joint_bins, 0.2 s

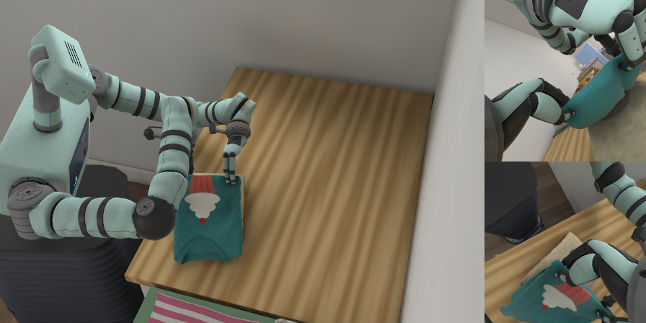R joints 110 41 -66 107 144 -121 45, 420 -41 147, -2 -62 -78, 3 78 -62, 3, tips 14 32 104, 16 49 105, 2 48 104. L joints 65 24 -18 91 120 -80 -20, 541 -44 147, -2 -64 -77, 3 77 -64, 2, tips 14 -33 104, 18 -47 105, 5 -47 106. Torso joints 135. Base. Camera 701 -998 1211, -9 69 -72, 100 6 -7

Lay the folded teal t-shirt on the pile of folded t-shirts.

132 114 119 118 126 126 131 0 128 128 128 128 127 128 128 127 129 116 128 136 129 135 125 117 0 128 128 128 128 128 128 128 128 128 128 128 128 128
